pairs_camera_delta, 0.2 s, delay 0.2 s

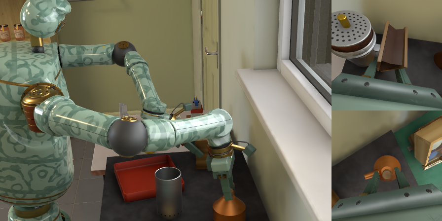R 180 229 1435, 21 91 34, -23 39 -89, 44. L 113 133 1701, 74 64 23, -7 41 -91, 44. Base. Camera 885, -5 -92 -40

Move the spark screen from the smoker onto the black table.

R: position x=-3 y=-42 z=-2 rotation rx=+0.0 ry=-0.5 rz=-0.2 | L: position x=+0 y=+0 z=+0 rotation rx=+0.0 ry=+0.1 rz=+0.0 grip=-10 | base forward=+0 left=+0 turn_left=+0.0
